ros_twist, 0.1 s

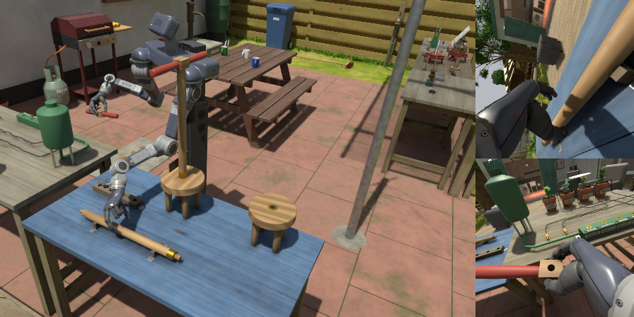R 286 -378 916, 18 72 -67, 97 -24 0, 37, tips 15 18 124, 24 68 125, 6 73 125, -10 43 56, -22 42 51. L 639 448 791, -9 60 -80, -95 -28 -10, 68, tips 15 -5 124, 23 -88 125, 6 -89 125, -10 -40 66, -21 -39 60. Base. Camera 1173 1574 1827, -64 -58 -51, -70 71 7

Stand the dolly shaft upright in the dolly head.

right_twist: {linear: {x: 0.000, y: 0.000, z: 0.000}, angular: {x: 0.00, y: 0.00, z: 0.00}}
right_gripper: {position: 0.022}
right_thumb: {thumb_x: -0.015, thumb_y: 0.001, thumb_z: -0.001}
right_index: {index_x: 0.000, index_y: 0.000, index_z: 0.000}
right_middle: {middle_x: 0.000, middle_y: 0.000, middle_z: 0.000}
right_ring: {ring_x: 0.000, ring_y: 0.000, ring_z: 0.000}
right_little: {little_x: 0.000, little_y: 0.000, little_z: 0.000}
left_twist: {linear: {x: -0.009, y: 0.066, z: -0.080}, angular: {x: 0.05, y: 0.01, z: 0.00}}
left_gripper: {position: 0.057}
left_thumb: {thumb_x: 0.000, thumb_y: 0.000, thumb_z: 0.000}
left_index: {index_x: 0.000, index_y: 0.000, index_z: 0.000}
left_middle: {middle_x: 0.000, middle_y: 0.000, middle_z: 0.000}
left_ring: {ring_x: 0.000, ring_y: 0.000, ring_z: 0.000}
left_little: {little_x: 0.000, little_y: 0.000, little_z: 0.000}
cmd_vel: {linear: {x: 0.000, y: 0.000}, angular: {z: 0.00}}
